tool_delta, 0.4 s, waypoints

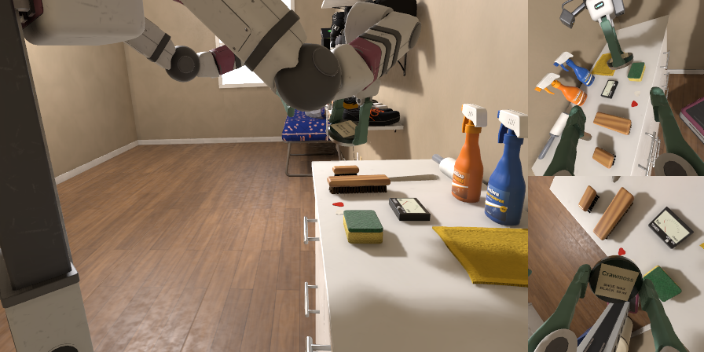R 172 128 767, -6 92 39, 39 38 -84, 76. L 111 91 927, 48 51 -72, -88 22 -43, 100. Camera 329, -1 29 96, 100 4 0

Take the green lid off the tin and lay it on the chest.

R513421504510501488491 L510499506501507492500
